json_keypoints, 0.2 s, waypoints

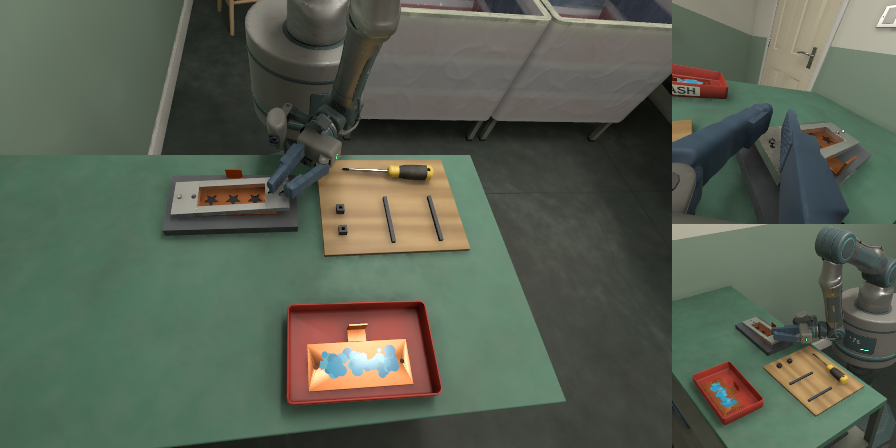R 439 -286 74, 53 -85 -6, -85 -53 1, 16. Base. Camera 818 -426 604, -41 33 -85, 47 88 11
{"arm": {"points": [375.5, -183.9, 81.3, 453.9, -276.2, 74.3, 423.1, -295.3, 74.6]}, "base": [0.0, 0.0, 0.000]}

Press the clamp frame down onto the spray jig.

{"arm": {"points": [375.6, -183.7, 80.7, 454.0, -276.0, 73.6, 423.3, -295.1, 73.9]}, "base": [0.1, 0.1, 0.000]}
